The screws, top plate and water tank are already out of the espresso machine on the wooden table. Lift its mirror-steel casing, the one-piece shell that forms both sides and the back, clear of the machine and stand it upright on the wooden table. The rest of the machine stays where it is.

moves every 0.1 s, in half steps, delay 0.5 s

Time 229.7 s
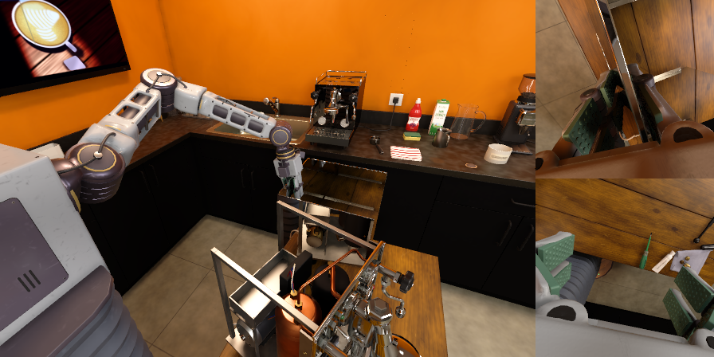C531 R453569205500600500457500410112e356529179 L521634447518598490586479453031e416540460

L494466498500500500523
L494442498
L496422498500500500524e482496501
L494408502
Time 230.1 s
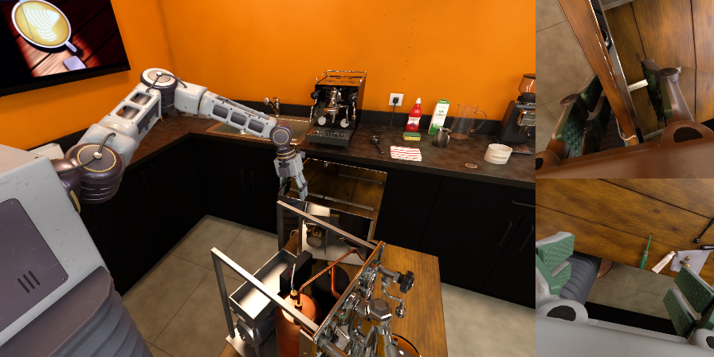C531 R453569205500600500457500410112e357529179 L521634447520597489586478454059e415540460

L492404502500500500522
L480404507
L467408514
L457420520
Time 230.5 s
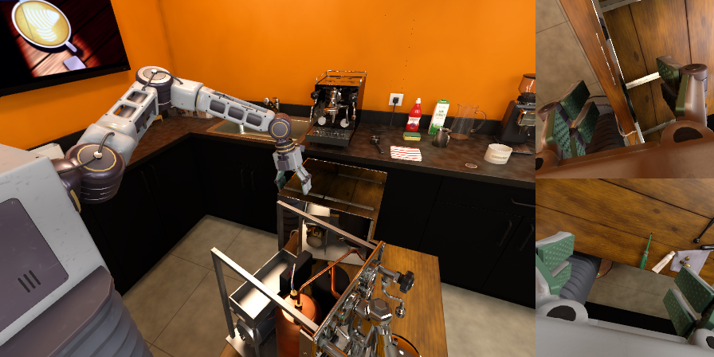C531 R453570205500600500457500410112e356529179 L520623447520597490586478454090e411538460

L451436523
L457454520
L471466514
L486482505
